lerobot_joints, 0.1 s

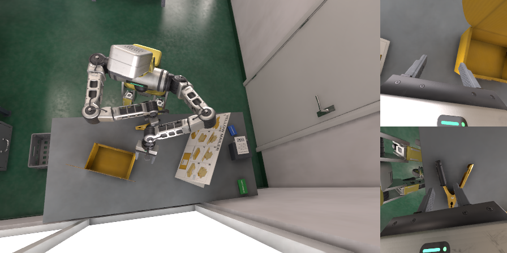R joints 94 -9 -88 107 -86 90 -7, 233 112 62, 0 -1 -100, 84 54 0, 46. L joints 125 37 -120 115 84 -63 74, 483 136 121, 47 -3 -88, -6 -100 0, 78. Torso joints 355. Base. Camera 630 198 1268, -32 12 -94, -18 96 19
{"right_j1.pos": 94.2, "right_j2.pos": -9.1, "right_j3.pos": -88.5, "right_j4.pos": 106.5, "right_j5.pos": -85.6, "right_j6.pos": 89.9, "right_j7.pos": -7.0, "right_grip.pos": 42, "left_j1.pos": 124.7, "left_j2.pos": 37.5, "left_j3.pos": -119.8, "left_j4.pos": 114.7, "left_j5.pos": 84.3, "left_j6.pos": -63.0, "left_j7.pos": 73.9, "left_grip.pos": 71, "t1.pos": 354.9, "forward.pos": 0.0, "left.pos": 0.0, "turn_left.pos": 0.0}

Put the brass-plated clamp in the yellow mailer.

{"right_j1.pos": 92.0, "right_j2.pos": -10.0, "right_j3.pos": -91.9, "right_j4.pos": 106.0, "right_j5.pos": -88.6, "right_j6.pos": 87.6, "right_j7.pos": -6.2, "right_grip.pos": 42, "left_j1.pos": 124.7, "left_j2.pos": 37.5, "left_j3.pos": -119.8, "left_j4.pos": 114.7, "left_j5.pos": 84.3, "left_j6.pos": -62.9, "left_j7.pos": 73.9, "left_grip.pos": 71, "t1.pos": 354.9, "forward.pos": -0.1, "left.pos": 0.0, "turn_left.pos": 0.0}
